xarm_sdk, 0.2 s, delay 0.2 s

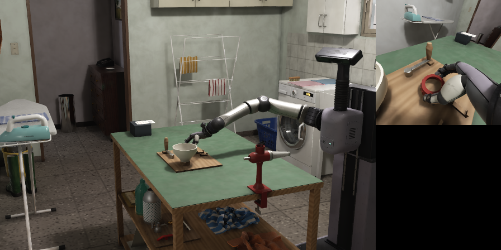R 690 -428 54, 62 13 -78, 18 -98 -2, 50, tips 13 6 105, 20 69 105, 5 69 105, -9 36 48. Base. Camera 1716 1601 784, -43 -86 -26, -89 45 -1
arm.set_servo_cartesian([690.3, -428.0, 53.6, -178.5, -39.0, 9.7])
arm.set_gripper_position(531)
arm.move_thumb(12.7, 6.2, 104.5)
arm.move_index(19.6, 68.7, 105.1)
arm.move_middle(5.2, 69.5, 105.1)
arm.move_ring(-8.6, 35.8, 47.7)
base.move(0.0, 0.0, 0.0)

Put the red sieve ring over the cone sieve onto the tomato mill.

arm.set_servo_cartesian([670.8, -379.9, 90.8, -163.6, -46.5, -11.3])
arm.set_gripper_position(377)
arm.move_thumb(13.6, 21.2, 103.5)
arm.move_index(18.9, 61.0, 104.5)
arm.move_middle(5.2, 61.8, 103.9)
arm.move_ring(-8.6, 35.9, 47.2)
base.move(-0.2, -0.1, 0.0)
